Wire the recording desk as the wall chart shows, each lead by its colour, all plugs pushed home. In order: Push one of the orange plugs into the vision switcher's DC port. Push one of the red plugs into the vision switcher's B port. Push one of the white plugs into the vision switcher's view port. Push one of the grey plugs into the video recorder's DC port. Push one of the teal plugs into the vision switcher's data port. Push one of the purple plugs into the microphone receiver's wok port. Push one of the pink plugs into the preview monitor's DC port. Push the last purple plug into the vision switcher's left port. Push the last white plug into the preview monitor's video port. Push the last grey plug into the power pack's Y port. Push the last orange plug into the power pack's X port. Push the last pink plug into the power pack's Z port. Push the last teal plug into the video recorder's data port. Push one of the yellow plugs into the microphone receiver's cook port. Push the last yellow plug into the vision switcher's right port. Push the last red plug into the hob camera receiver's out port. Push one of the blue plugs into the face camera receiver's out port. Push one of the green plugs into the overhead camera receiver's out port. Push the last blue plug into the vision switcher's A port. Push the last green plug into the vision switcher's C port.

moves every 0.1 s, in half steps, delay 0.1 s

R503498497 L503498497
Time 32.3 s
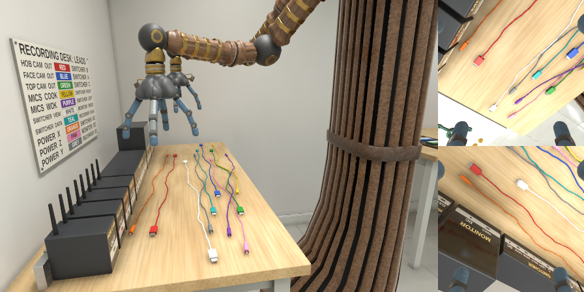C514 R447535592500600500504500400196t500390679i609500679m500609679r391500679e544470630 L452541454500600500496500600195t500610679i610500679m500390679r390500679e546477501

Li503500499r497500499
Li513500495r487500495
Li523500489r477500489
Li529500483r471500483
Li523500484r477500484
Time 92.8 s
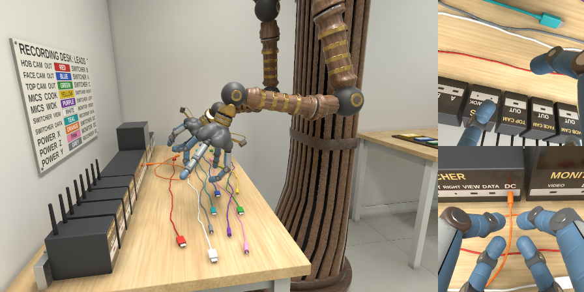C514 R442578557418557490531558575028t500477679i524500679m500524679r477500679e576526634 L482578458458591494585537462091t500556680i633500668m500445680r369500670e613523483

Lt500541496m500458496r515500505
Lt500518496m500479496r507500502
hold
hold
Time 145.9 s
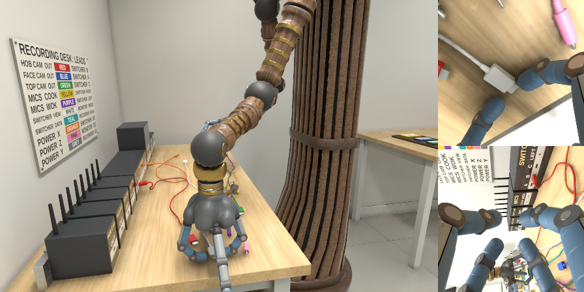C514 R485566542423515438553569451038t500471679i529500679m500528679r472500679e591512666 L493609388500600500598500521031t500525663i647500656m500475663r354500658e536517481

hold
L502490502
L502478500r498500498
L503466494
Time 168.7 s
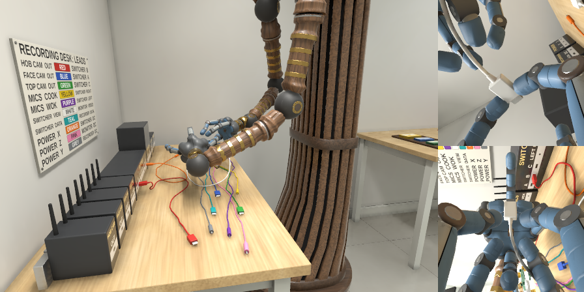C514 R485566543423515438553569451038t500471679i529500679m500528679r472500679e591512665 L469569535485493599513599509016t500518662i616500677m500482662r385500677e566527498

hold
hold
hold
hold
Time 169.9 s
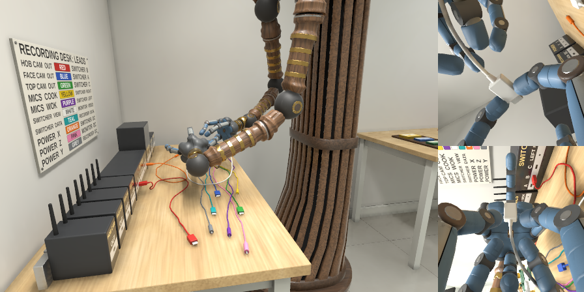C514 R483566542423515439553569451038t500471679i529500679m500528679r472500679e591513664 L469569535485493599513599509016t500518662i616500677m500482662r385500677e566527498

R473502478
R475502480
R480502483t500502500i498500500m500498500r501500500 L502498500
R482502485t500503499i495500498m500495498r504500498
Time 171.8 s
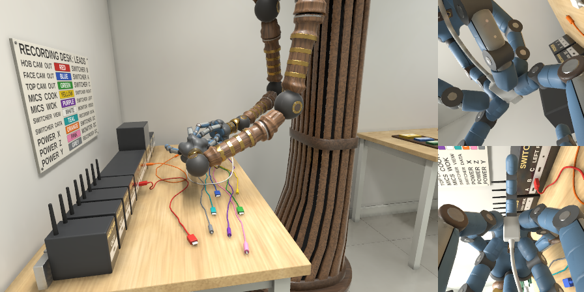C514 R474568535423516439553570451034t500473679i527500679m500527679r473500679e587518655 L469569535485493599513599509016t500518662i616500677m500482662r385500677e566527498

Rt500505500i489500500m500494500r510500500
Rt500505500i495500500m500494500r505500500
Rt500505500i493501499m500497500r501500500
Rt500505498i493501496m500494497r506500497
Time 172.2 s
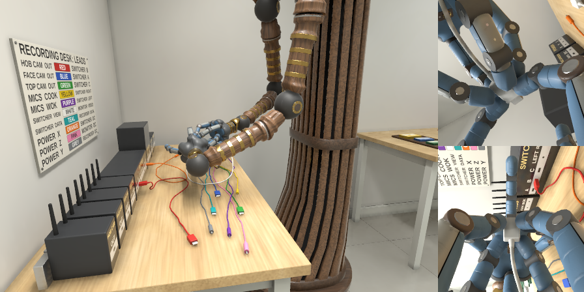C514 R474567535423516439553570451023t500479679i522499680m500522680r479500680e588518655 L469569535485493599513599509016t500517661i616500677m500482662r385500677e566527498

Rt500507497i490501495m500491495r510500496
Rt500507496i490501495m500489495r511500495
R504500499500500500500i491502496
hold
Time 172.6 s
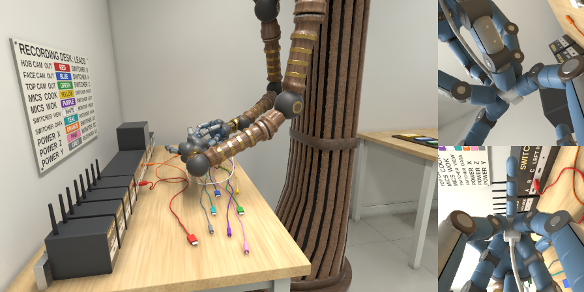C514 R474567535422516439552570451020t500481679i519498679m500521679r481500679e588518655 L469569535485493599513599509016t500517661i616500677m500482662r385500677e566527498

hold
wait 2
R501498504
R499498508
Rt500505497i494502497m500492496r508499496
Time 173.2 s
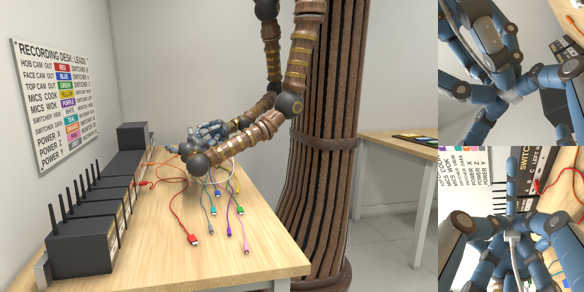C514 R474567535422516439552570451020t500481679i518498679m500520680r481501679e588518655 L469569535485493599513599509016t500518662i616500677m500482662r385500677e566527498

R501500504t500504498i495502498m500493497r507499497
hold
Rt500505498m500492496
Ri494502497r508499496
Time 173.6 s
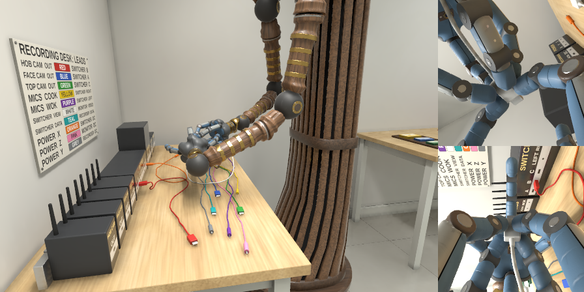C514 R474567536423516439553570451020t500481679i517498679m500521680r481501679e587518656 L469569535485493599513599509016t500518662i616500677m500482662r385500677e566527498

Rt500506497m500491495
Ri493502496m500490495r509500495
Lt500495497i499500500m501509494
Lt500498498m500504497
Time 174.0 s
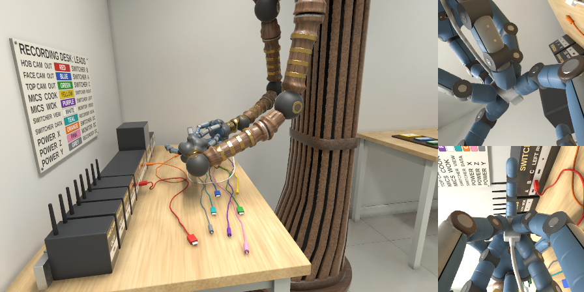C514 R474567536423516439553570451019t500482679i517498678m500521679r481501679e587518656 L469569535485493599513599509016t500518662i616500677m500482662r385500677e566527498

Rr509499496 Lt500500499i501500500m499500500
Lt500501500i501500500m500499500
R502498500t500504498i496502498m500493497r506499497 Lt500501500m500498500
Lt500502500m500498500
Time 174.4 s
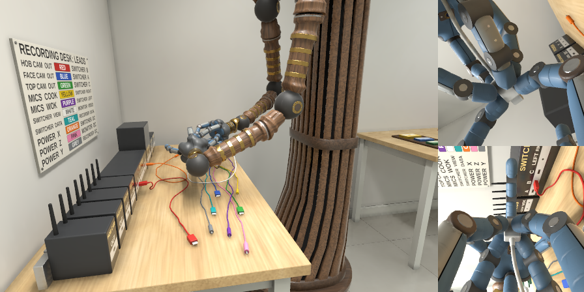C514 R474568536422516439553570451019t500482679i516498678m500520679r482501679e587518656 L469569535485493599513599509019t500519662i617500677m500481662r385500677e566527498

Lt500503500i502500499m500497500r498500499
Lt500506500i514500492m500494500r486500493
Li517500490r479500489
Li517500490r483500490
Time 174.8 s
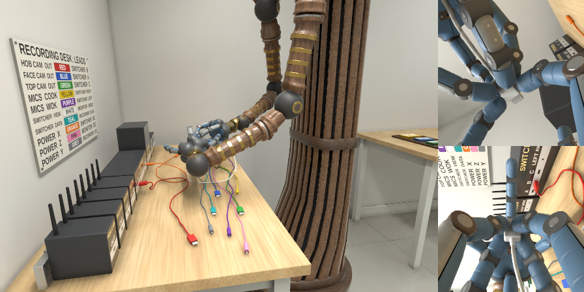C514 R474567536422516439553570451019t500482679i517498678m500521680r481501679e587518656 L469569535485493599513599509028t500524663i624500673m500477662r377500673e566527498

Li516500489r484500489
Li512500491r489500491
Li508500493r491500492
L503500490
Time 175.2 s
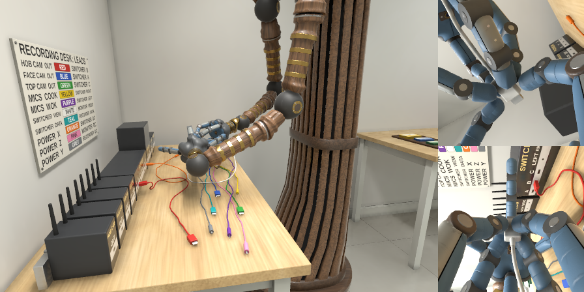C514 R474567536422516439553570451019t500482679i517498678m500521680r481501679e587518656 L469569535485493599513599509032t500526662i643500661m500474662r357500661e566527498

L506500475t500498499i501500499m500503498r497500498
R494498499503502505500 L505502456498498498500t500498500i503500497m500502500r495500495
R482498495508506511500 L502508444495496493500t500499500i503500497m500501500r495500496
R471498492515510518500 L493514440490494488500t500498499i501500499m500503499r501500501
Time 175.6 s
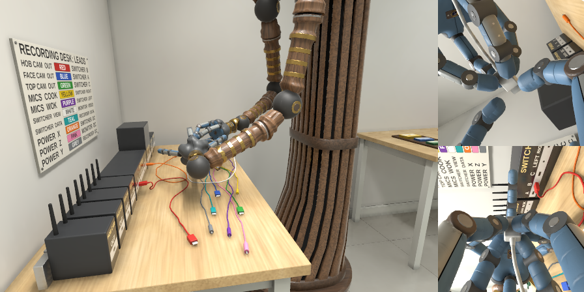C514 R472567536421514441549573452019t500482679i517498678m500521680r481501679e587519654 L469570526483495598516598508029t500524662i643500660m500476662r355500659e564527498

R461500490521514521500 L480518442485490482500t500501500i503500497m500499500r499500499
R459508490523516520500 L474522446479486477500t500499499i502500498m500502499r502500502
R459516490526518518500t500505498i495502497m500491496r508499497 L474522444478484474500t500499501i504500496m500501501r499500498
R463524490528518514500i494502497 L477520440480482475500t500499500m500501500r498500498
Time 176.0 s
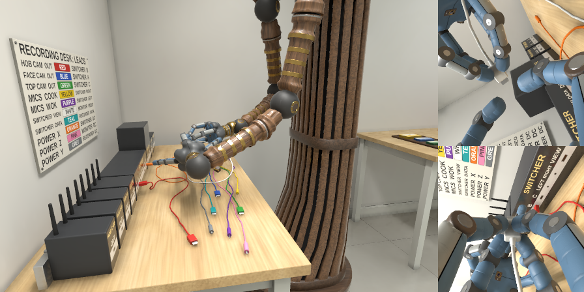C514 R463568535414511451534585460019t500482679i517498678m500521680r482501679e587522645 L464575515476509597529596498028t500524662i641500662m500477661r357500661e562526498

R465534491529520508500 L479518436479480477500t500498499i501500499m500503498r501500500e500500498
R465542493532520503500t500504498i495502498m500493497r507500497 L482516431479480477500t500498501i505500496m500501501r496500496
R465548491533518499500 L487512427479478477500t500499500i504500496m500501500r496500496
R467550491533514495500r506499497 L491508422479478479500t500498499i501500499m500503499r498500498
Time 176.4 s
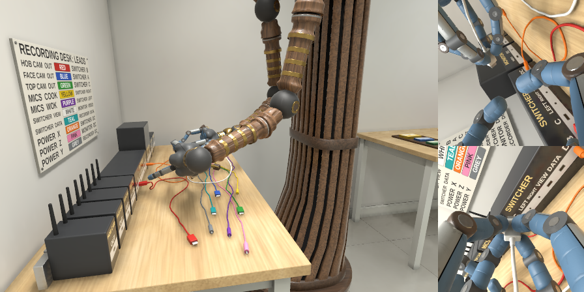C514 R455577533407515466524594477019t500482679i517498678m500520680r482501679e584525631 L459579500466529590547588490024t500522662i641500662m500479662r361500663e562526497

R469546493535510493500 L498506421479478479500t500500501i505500496m500500501r495500496
R470540498535506493500 L502504417479478479500t500500501i505500496r495500496
R470532498535504493500 L508500416479478481500i505500496r495500496
R470524500537500495500 L514496417479478481500i503500497r495500496
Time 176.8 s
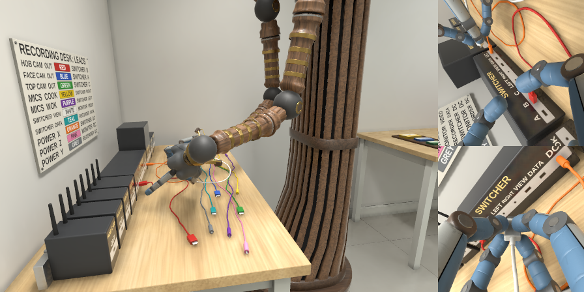C514 R447587532406526478526597501019t500482679i517498679m500520680r482501679e577527621 L458582481459548577563576486023t500521663i644500660m500479662r358500661e564527494

R471516502537496497500i494502497m500492496r507499497 L521492416479480479500
R475510504537494497500t500505497r507499496 L527492417479480479500i502500498e500500498
R475504504537494497500t500506497i493502496m500490495r508499496 L530492420477480478500i504500496e504500499
R477500505535492499500 L534494424477480478500e507502495
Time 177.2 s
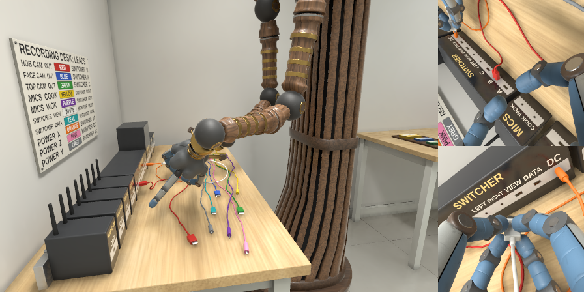C514 R441591532407533484527592528019t500482679i517498679m500520679r482501679e571528616 L463581462457566561577563486023t500521663i643500660m500479663r356500659e566527493

R481498505534490501500t500505497 L538496425479480477500e503502496
R483496508534488501500 L539500429479480477500e500500498
R481494507534488501500 L540502435479480477500e498498500
R481494507534488503500 L539508441482480475500
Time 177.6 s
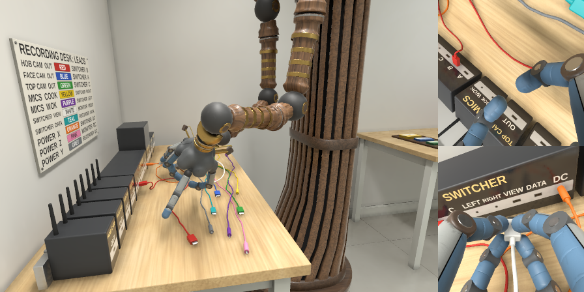C514 R436591533408536486524581554018t500482679i517498678m499520679r482501679e568528614 L471582444462582543588547490023t500521663i643500660m500479663r356500659e568527491

R481494507534488503500m501491496 L539514445482480475500
R477502505528490502500 L536520447480482475500
R469516501518494501500 L536524449480482475500
R467524501508498501500 L536528451480482473500
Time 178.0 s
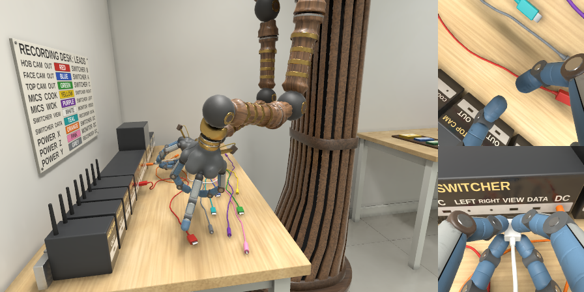C514 R431591534408538487517567572018t500482679i517498678m499520679r482501679e566528612 L480586431473592526596529499023t500521663i643500660m500479663r356500659e567527491

R474518500t500504498i494502497m502493496r506499497 L533530452480482473500
R488512500 L531530454480484473500
Ri495502498m502494497r505499498 L531530454478486472500
L528524460479488477500
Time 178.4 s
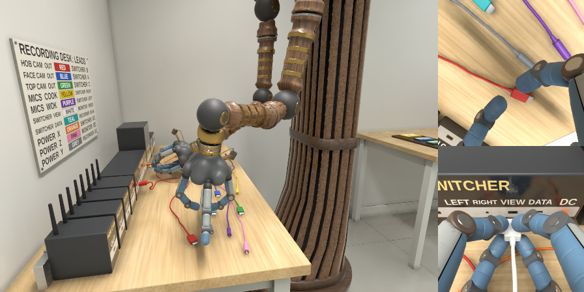C514 R426595533408537487516565574018t500482679i517498678m500520679r482501679e560528609 L487593418489599510599510509023t500521663i643500660m500479663r356500659e562526492

Ri494502497 L520516473484492483500
L512510486489496490500
hold
hold
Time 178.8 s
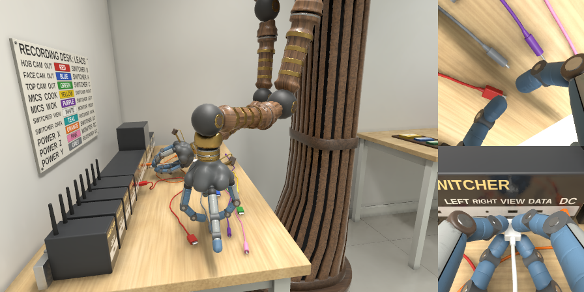C514 R426595533408537487516566574019t500482679i517498678m500520679r482501679e561528609 L491596412499600500599501514023t500521663i643500660m500479663r356500659e558525493

R500498502 L502498502
L502498502
hold
hold
L501498504
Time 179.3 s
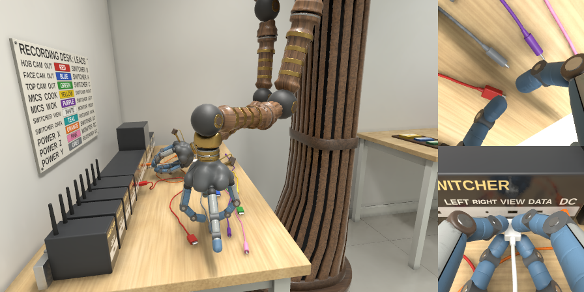C514 R426595533408537487516566574019t500482679i517498678m500520679r482501679e560528609 L491596412500600500599500514023t500521663i643500660m500479663r356500659e559525493

R501498504
hold
R502498502
hold
R500498502
R494502501502500502500t500503499r505498498
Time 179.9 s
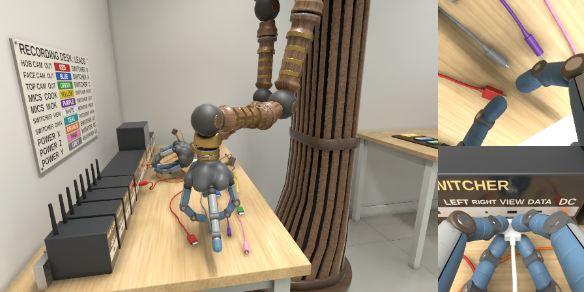C514 R426595534408537487516566574019t500482679i517498678m500520679r482501679e560528609 L491596412500600500599501514023t500521663i643500660m500479663r356500659e559525493

R486506498501498504500
R482508497499498504500m502494497r504498498
R484506500499500504500
hold
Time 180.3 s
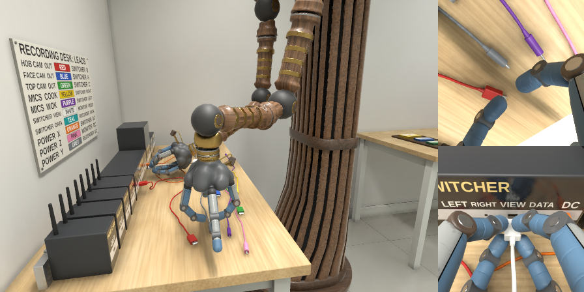C514 R423596533407535487514565574019t500482679i517498678m500520679r482500679e558528607 L491596412500600500599501514023t500521663i643500660m500479663r356500659e559525493

R500500500
hold
hold
R500498502500498502500
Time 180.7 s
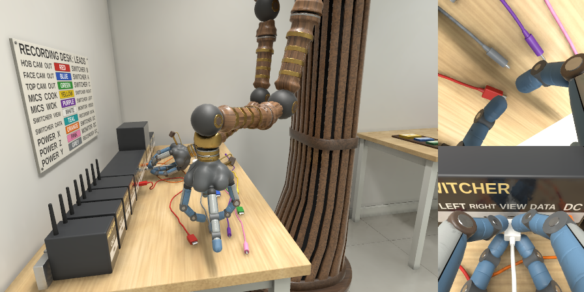C514 R422597533407534487514566574019t500482679i517498678m500520679r482500679e557528606 L491596412499600500599501514023t500521663i643500660m500479663r356500659e559525493

R497500504498496502500
R495504503
R495506503
R496502501
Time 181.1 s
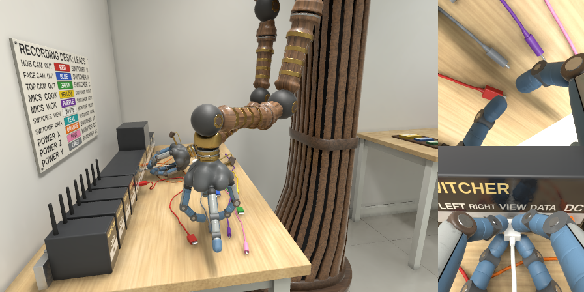C514 R421598533407534485512566574019t500482679i517498678m500520679r482500679e556527606 L491596412500600500599501514023t500521663i643500660m500479663r356500659e559525493

R496500501500500498500
R496500501501500494500
R498502502501500492500
R497502504501500490500t500504498i494503497r506499497
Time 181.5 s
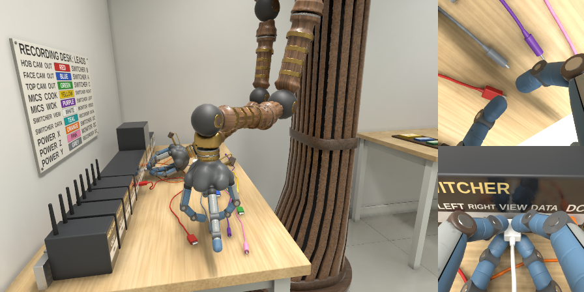C514 R420598533408535485513566574018t500482679i517497678m500520679r482500679e556527606 L491596412499600500599501514023t500521663i643500660m500479663r356500659e559525493

R495502503501500490500m502493497
R498504502
Ri493504496
hold
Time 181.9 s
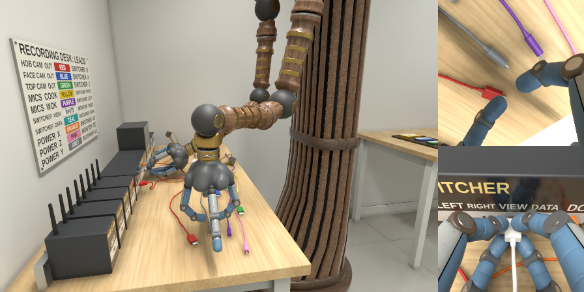C514 R420598533410540485517564575019t500483679i517497678m500520680r482500679e556527606 L491596412499600500599501514023t500521663i643500660m500479663r356500659e559525493

hold
R498504502504500499500t500504498i490504495m503490495r508498496
R498506502508500499500t500509495i483504490m503482490r516498491
R496506501t500515491i475504484m503474484r524499485
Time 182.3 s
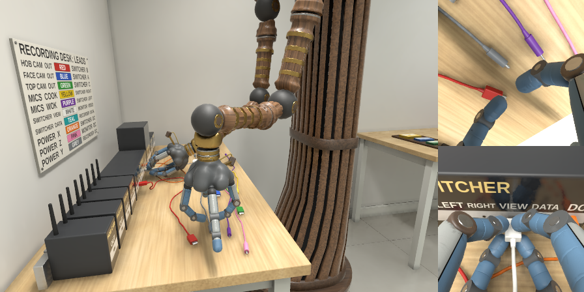C514 R420599533410540486516563576018t500483678i517497678m500520679r482501679e555527605 L491596413499600500599501514023t500521663i643500660m500479663r356500659e559525493

R493506503i475506484m503473484r524498485
R491508505i476509485m503476485
R489508504i478510486m503477486r521495487
R485508504t500513493i478511486
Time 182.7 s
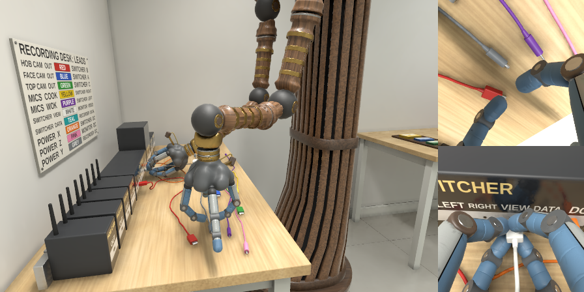C514 R420599532409540487516562577013t500485677i515493676m500517678r485503677e554527605 L491596412499600500599501514023t500521663i643500660m500479663r356500659e559525493

R483508504t500514492i479506488m500477486r522497487
R481508505
R483508504
hold
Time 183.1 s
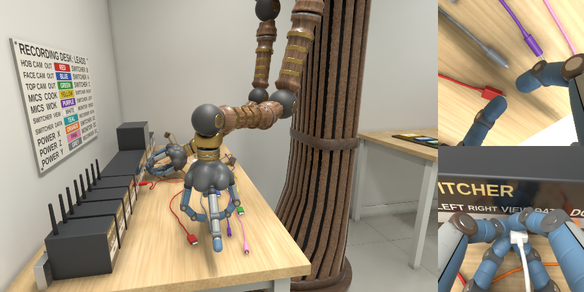C514 R419599532409540487516562577007t500487676i515492677m499514676r490501675e553527604 L491596412499600500599501514023t500521663i643500660m500479663r356500659e558525493

hold
hold
R495502503t500508495i483508490m501485491r512499493
R506498503t500505497i486508493m501489494r509499495
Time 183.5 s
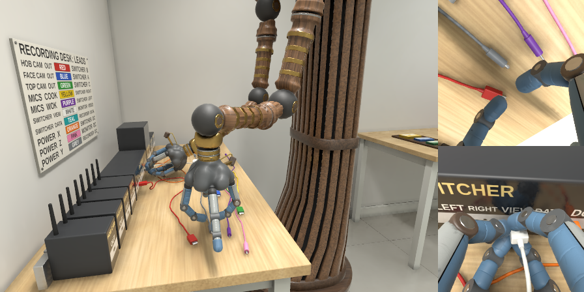C514 R418599532409540487516562577006t500488675i515492677m499514676r490501674e553527604 L491596412499600500599501514023t500521663i643500660m500479663r356500659e558525493

R510496503t500504498i489508494m501491495r507499497
R514494504t500503499i490508496m501492496r505499498
R518490505t500501500i493508497m501495497r503499499
R519486505t500499500i495507498m501496498r501499499
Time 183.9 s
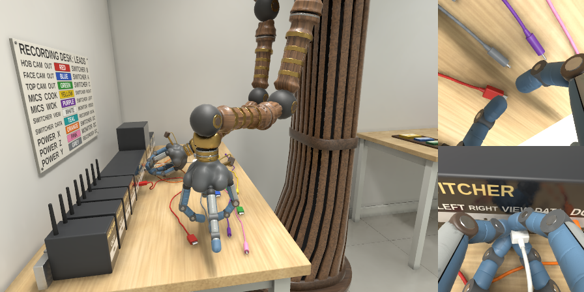C514 R419598532410541487517562577008t500488676i515493677m499515677r489501675e555527605 L491597412500600500599500514023t500521663i643500660m500479663r356500659e559526493

R512488504t500499500m501497498r500499499
Ri496506498r500499500
Rm502497498
Ri495506497m502496498r501499500
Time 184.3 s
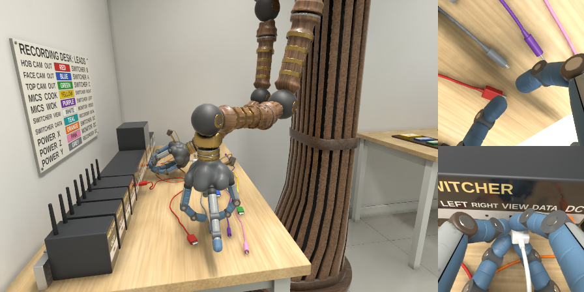C514 R422596532410541487517561577010t500487676i516494678m498517678r488501676e557528607 L491596413499600500599501514023t500521663i643500660m500479663r356500659e559525493

Rm502495497r502499499
Rt500501500i494505497m502494497
hold
R499502494503508505500
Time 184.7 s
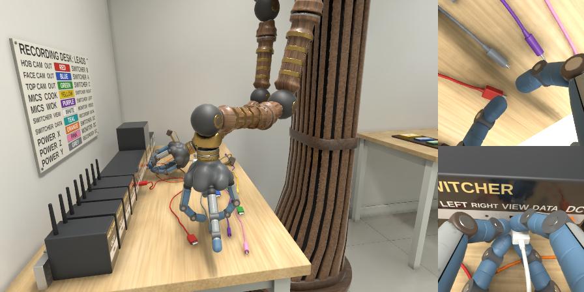C514 R422597532410541487517561577011t500487676i516495678m498517678r488501676e557528607 L491596412500600500599500514023t500521663i643500660m500479663r356500659e559525493

R494504485507516509500t500499501i497505499m502497499r499499501
R492500485507512507500
R497498495504506503500t500499500i496505498m502496498
Rt500501499i495504497m502494497r501500499
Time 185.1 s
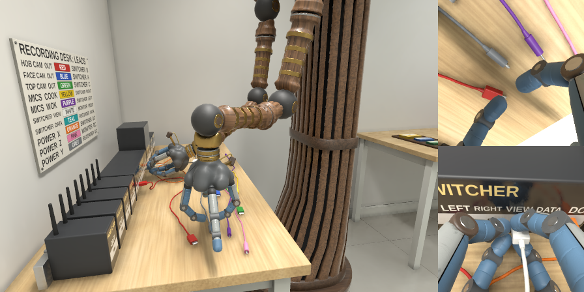C514 R421597530407537495520559578012t500486677i516496678m498518678r488500677e552527602 L491597412500600500599501514023t500521663i643500660m500479663r356500659e559525493

Rt500498501i500505500m502498500r496500502
Rt500498502i500505501m503498501
Ri500506501
Ri498506500m503495499
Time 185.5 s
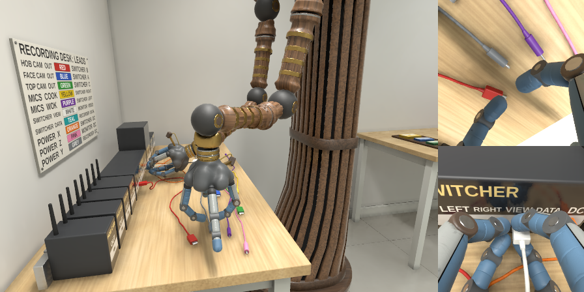C514 R421597530407537496520559578016t500484679i518498680m499520680r485500678e551527601 L491596413499600500599501514023t500521663i643500660m500479663r356500659e559525493

hold
R502502500502496498500m503494498
R500502502503492496500i495505498m503493497
R500500502
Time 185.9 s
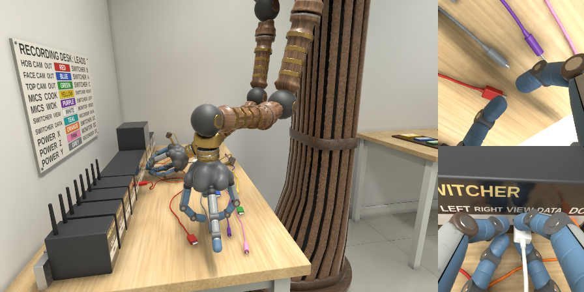C514 R421598530408538495520558579016t500484679i519499681m499520681r484500678e552527602 L491597412500600500599500514023t500521663i643500660m500479663r356500659e559525493

Ri494505497m503492496
Rm503491496
Ri493505496m503491495
Ri493506496m504491495
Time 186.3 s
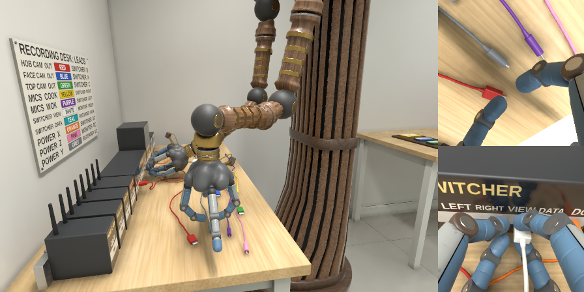C514 R420598530408539493519558579016t500484679i519499680m499519681r484500679e552527602 L491596412500600500599501514023t500521663i643500660m500479663r356500659e559525493

Rm504491494
Rm505491495
Ri493507496m505490495
hold
